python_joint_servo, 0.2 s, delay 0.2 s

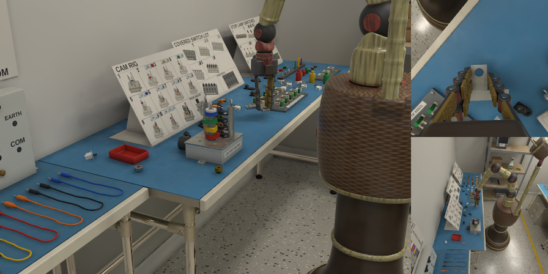R joints 19 12 47 101 1 20 -153, 448 -146 61, 0 0 -100, 73 68 0, 29. Torso joints 281. Base. Camera -111 1580 615, 40 -85 -35, -91 -42 -2
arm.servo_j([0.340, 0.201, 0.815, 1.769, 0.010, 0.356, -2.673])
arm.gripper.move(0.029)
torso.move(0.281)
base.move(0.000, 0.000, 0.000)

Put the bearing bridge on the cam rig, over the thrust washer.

arm.servo_j([0.145, 0.080, 0.762, 1.850, -0.001, 0.452, -2.295])
arm.gripper.move(0.019)
